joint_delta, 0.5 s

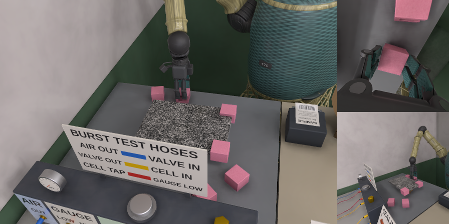R joints 155 24 19 134 -50 -39 106, 521 -187 49, 0 0 -100, -81 -59 0, 60. Torso joints 489. Base. Camera 1156 547 806, -44 -60 -67, -75 66 -9

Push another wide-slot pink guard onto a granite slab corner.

R500500500500500500500473 B500500500
